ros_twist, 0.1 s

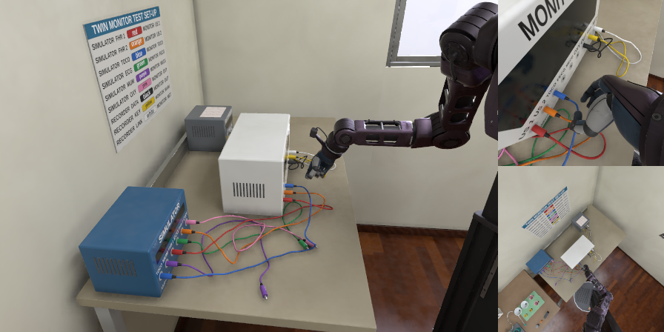R 224 -488 84, 64 13 -76, -39 -80 -46, 10, tips 14 23 90, 14 55 91, 5 36 62, -8 34 55, -18 32 50. Base. Camera 716 310 666, -31 -81 -49, -93 37 -4

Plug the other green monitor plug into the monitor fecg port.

twist: {linear: {x: 0.000, y: 0.085, z: 0.030}, angular: {x: 0.42, y: -0.06, z: 0.88}}
gripper: {position: 0.011}
thumb: {thumb_x: 0.000, thumb_y: 0.000, thumb_z: 0.000}
index: {index_x: 0.000, index_y: 0.000, index_z: 0.000}
middle: {middle_x: 0.000, middle_y: 0.000, middle_z: 0.000}
ring: {ring_x: 0.000, ring_y: 0.000, ring_z: 0.000}
little: {little_x: 0.000, little_y: 0.000, little_z: 0.000}
cmd_vel: {linear: {x: 0.000, y: 0.000}, angular: {z: 0.00}}
